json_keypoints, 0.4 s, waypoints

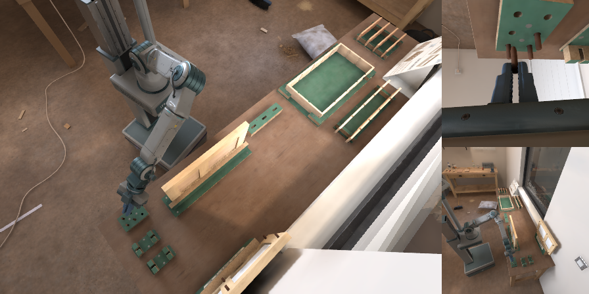R 422 -547 73, 3 -71 -71, 100 5 0, 7. Base. Camera 755 -457 1041, -19 34 -92, 81 59 5
{"arm": {"points": [418.1, -462.7, 158.3, 408.9, -548.0, 73.4, 435.5, -546.8, 73.4]}, "base": [0.0, 0.0, 0.000]}

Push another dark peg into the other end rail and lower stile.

{"arm": {"points": [409.9, -447.1, 178.1, 408.1, -511.3, 76.2, 427.0, -516.0, 80.8]}}
